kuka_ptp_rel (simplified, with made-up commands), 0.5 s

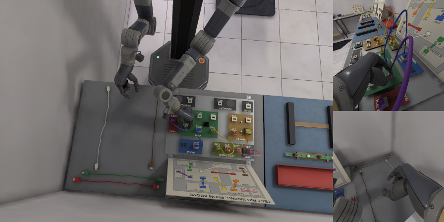R joints -8 11 13 122 -6 -82 53, 500 -219 229, 44 39 -81, 67 -74 0, 17, tips 16 25 124, 15 70 125, 6 44 74, -10 40 66, -22 39 59. L joints -39 47 9 34 -56 -86 137, 601 39 53, 47 6 -88, -1 -100 -7, 1, tips 16 -36 124, 17 -59 125, 7 -45 63, -10 -44 56, -22 -42 51. Torso joints 649. Base. Camera 811 -47 1206, -24 -1 -97, -9 100 1

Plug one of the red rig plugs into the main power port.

R: PTP_REL {A1 -0.01, A2 0.05, A3 -0.01, A4 -0.05, A5 -0.02, A6 -0.01, A7 0.00}
L: PTP_REL {A1 0.34, A2 0.80, A3 0.25, A4 -2.47, A5 0.24, A6 0.65, A7 1.86}
L: GRIP(0.0)
